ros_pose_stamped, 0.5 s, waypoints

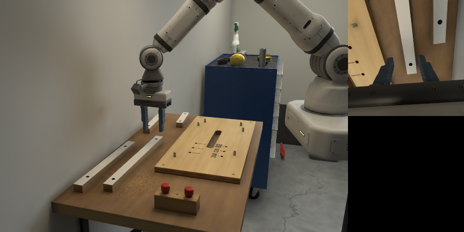R 636 80 79, -1 0 -100, 94 -33 -1, 46. Base. Camera 520 1109 439, 5 -95 -30, -100 -5 0
pose: {position: {x: 0.6357, y: 0.0796, z: 0.0789}, orientation: {x: -0.817, y: -0.577, z: 0.005, w: 0.003}}
gripper: {position: 0.0460}
base: {forward: 0.0000, left: 0.0000, turn_left: 0.000}

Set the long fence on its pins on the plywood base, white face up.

pose: {position: {x: 0.6455, y: 0.0832, z: 0.0686}, orientation: {x: -0.799, y: -0.602, z: 0.005, w: -0.001}}
base: {forward: -0.0001, left: 0.0000, turn_left: 0.000}
